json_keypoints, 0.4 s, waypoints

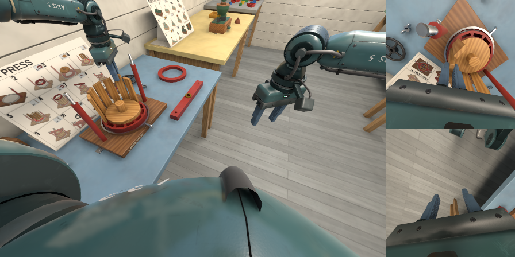R 447 -120 899, 0 1 -100, -49 87 0, 54. L 542 455 906, 0 0 -100, -94 -33 0, 9. Base. Head 14 51. Camera 103 19 1220, 61 16 -77, 25 -97 0
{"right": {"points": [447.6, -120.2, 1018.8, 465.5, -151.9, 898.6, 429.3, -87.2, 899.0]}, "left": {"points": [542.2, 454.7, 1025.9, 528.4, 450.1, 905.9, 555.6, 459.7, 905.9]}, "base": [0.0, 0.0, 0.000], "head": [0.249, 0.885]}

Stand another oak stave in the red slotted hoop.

{"left": {"points": [542.0, 454.3, 1013.6, 532.4, 451.3, 893.6, 551.3, 458.0, 893.6]}, "base": [-0.1, 0.0, 0.000], "head": [0.247, 0.885]}
